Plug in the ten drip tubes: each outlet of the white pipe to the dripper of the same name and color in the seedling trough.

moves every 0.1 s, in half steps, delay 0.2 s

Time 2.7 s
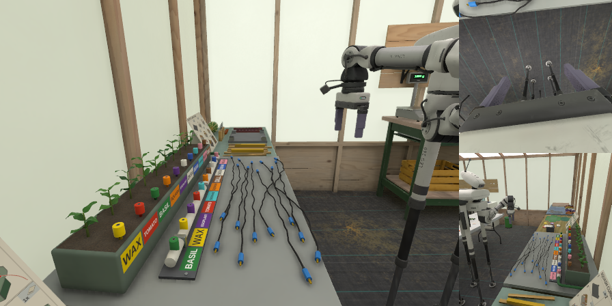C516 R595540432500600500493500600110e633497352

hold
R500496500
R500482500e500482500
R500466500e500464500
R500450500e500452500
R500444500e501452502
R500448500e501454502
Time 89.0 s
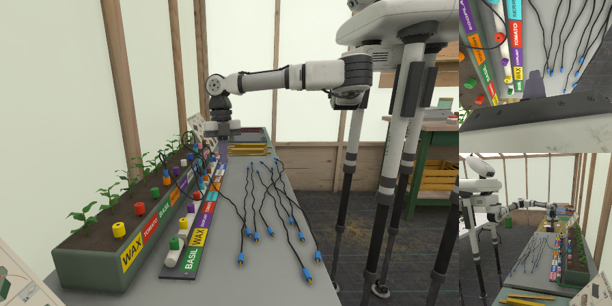C516 R491556418502599489597501526000e577496403

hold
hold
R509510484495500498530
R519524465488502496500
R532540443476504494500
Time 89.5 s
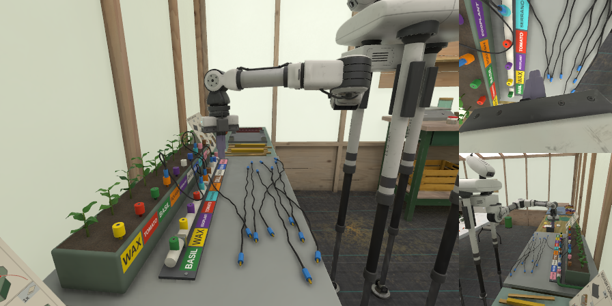C516 R490555420501600493596501529000e576496403

R541550431469504492500
R542556424464504490500e517494494
R542560424464504490500e511496496
R541566427462506491500e506500498
R539572432462506491516
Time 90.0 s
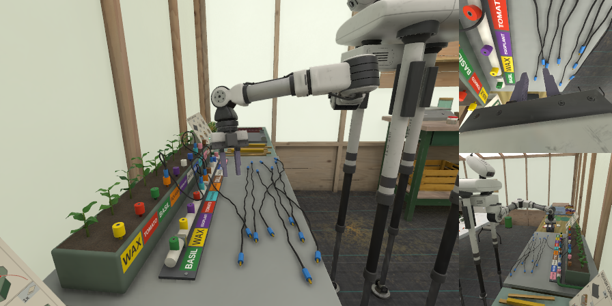C516 R499566404508595469596501526030e580497402

R533580441463506492500
R527586452465506492500
R518582468467504493500
R510568481474504495500
R505548492482502498500e474526510
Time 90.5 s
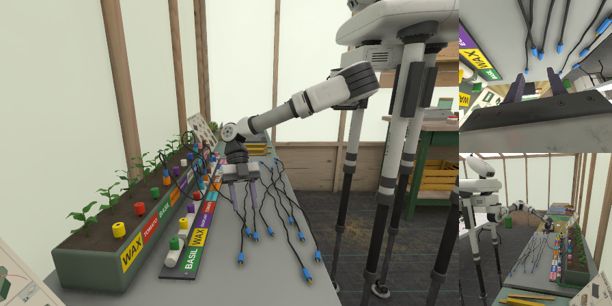C516 R508589388513578438598500522046e577504402

R501528497489502498500e478510510
R500512500e488504507
hold
hold
R500498500
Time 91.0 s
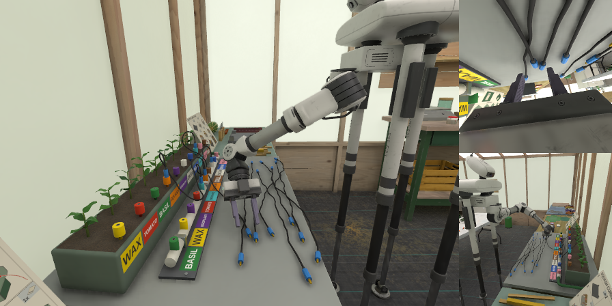C516 R509596387514571431598500520046e573507404

hold
hold
R502506499500498500470
R502512499501496502500
R502512499
R500508500
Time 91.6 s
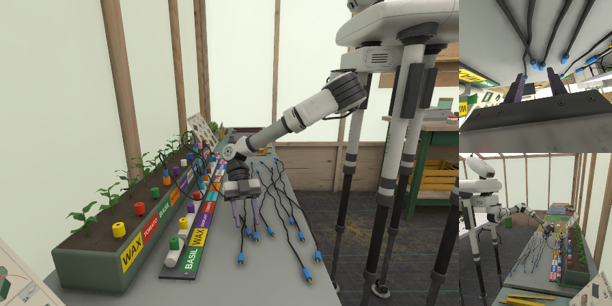C516 R509597387514571431598501521045e573507404

R501504502
R501506502
R500510500
R502512499
R504510500
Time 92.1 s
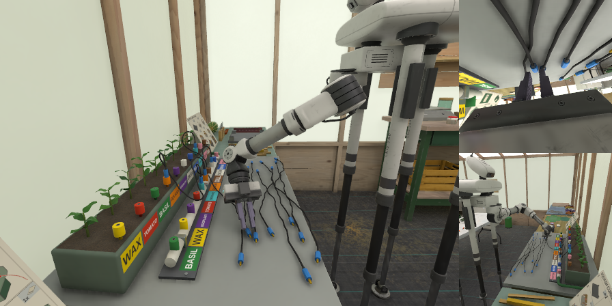C516 R509599387515572432598501522016e572510403

R507506502
R504506500
R503508501
R498510501
R496510500
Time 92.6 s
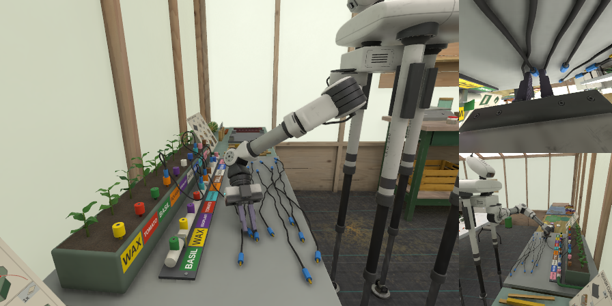C516 R510601387514572432598501522016e573511403

hold
hold
R500506500500500500484
hold
hold
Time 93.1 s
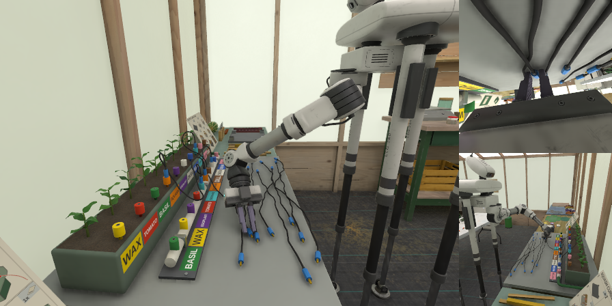C516 R510602387515571432598501522016e572512404

hold
R497504499502500499500
hold
hold
hold
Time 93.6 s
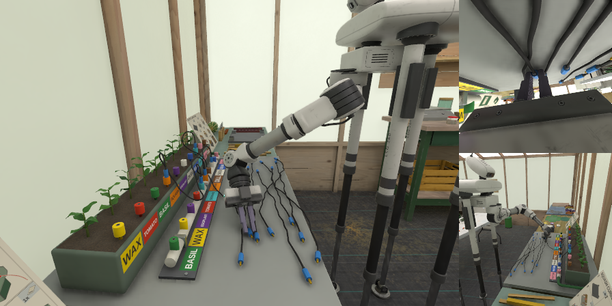C516 R510602387515571432597501522013e572512404

R498484501505500502500
R497460503512496504500
R496430508521490505500
R494412517528486507500e534448489
R489404528533484509500e533448492
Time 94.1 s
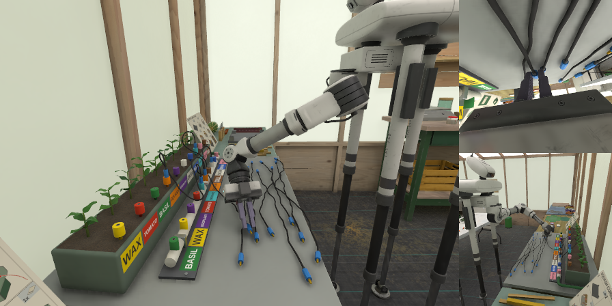C516 R509597388515575436597501524013e574509403

R484406538536484510500
R479412546534484511500
R477416553534484511500
R472422562533484513500e507480502
R468428568533484513500
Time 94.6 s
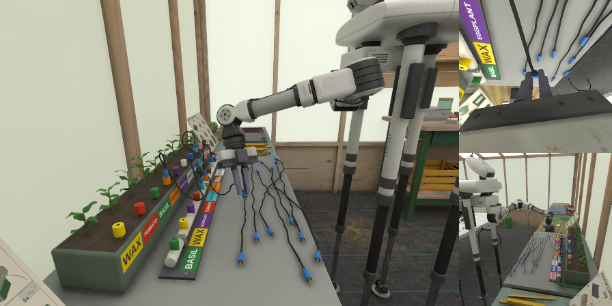C516 R505573397514592462593501537013e582499401

R463436572533484515500
R458442576533484515500
R455450579532484518500e491502503
R452456582530484519500
R448462583530484519500
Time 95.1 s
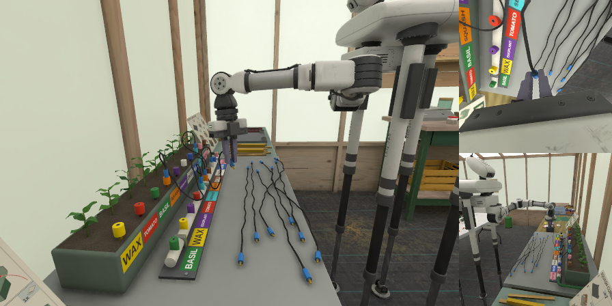C516 R496555415504600492587500550013e582497401

R444468585531484520500
R439476583532484522500e482522504
R437482583530484523500
R434492580527484522500
R429500580528486524500
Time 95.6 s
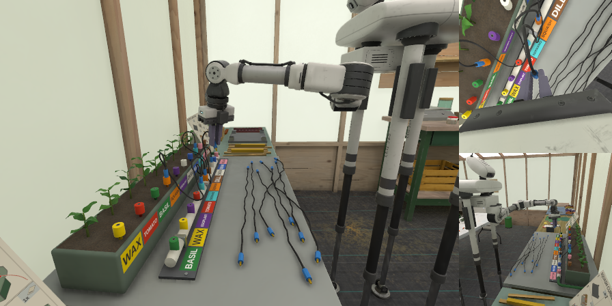C516 R480546438483596521578500563013e575501403

R425510573527486526500e475544507
R421516570527484526500e474546512
R421530562527484526500e474554512
R421544551525484527500
R432544534520486525500
